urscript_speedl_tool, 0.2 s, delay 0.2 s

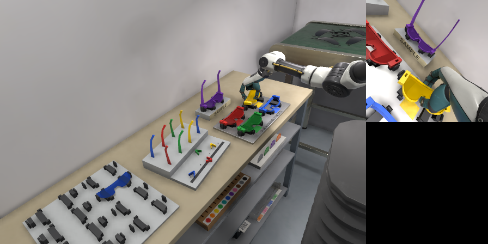R 282 662 1139, 5 100 -2, -90 5 44, 29, tips 15 25 124, 24 68 125, 6 69 125, -10 40 60, -21 40 54. Base. Camera 697, -5 56 82, 100 9 0

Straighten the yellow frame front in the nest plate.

speedl(in_tool([0.009, -0.023, -0.004, -0.12, 0.04, 0.68]), a=5)
rq_move(217)
set_thumb([0.000, 0.000, 0.000])
set_index([0.000, 0.000, 0.000])
set_middle([0.000, 0.000, 0.000])
set_ring([0.000, 0.000, 0.000])
set_little([0.000, 0.000, 0.000])
set_base([0.000, 0.000, 0.00])
